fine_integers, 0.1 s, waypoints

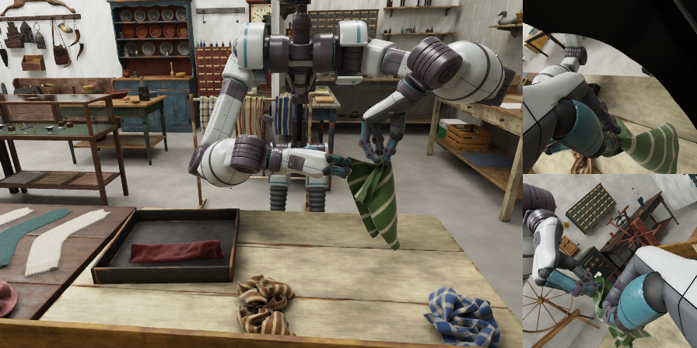R 620 122 1096, -58 78 -24, 80 60 3, 0, tips 18 48 153, 25 64 155, 6 58 153. L 621 214 1117, 14 0 -99, 65 76 9, 0, tips 21 -45 154, 32 -62 155, 5 -59 153. Base. Camera 1499 11 1402, -93 -11 -36, -11 99 -2
61975,12225,109645,-8123,-16837,-6736,0,1784,4843,15305,2542,6377,15491,571,5759,15257,62097,21434,111728,10482,28182,758,0,2103,-4549,15416,3171,-6239,15490,543,-5899,15285,0,0,0

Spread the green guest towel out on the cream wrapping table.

62022,12050,109762,-8094,-16951,-6722,4,2416,7225,14400,2829,4517,14731,628,5432,15060,62056,21553,111597,10263,28255,783,0,2452,-7420,14332,2839,-4421,14723,619,-5509,15038,6,2,0
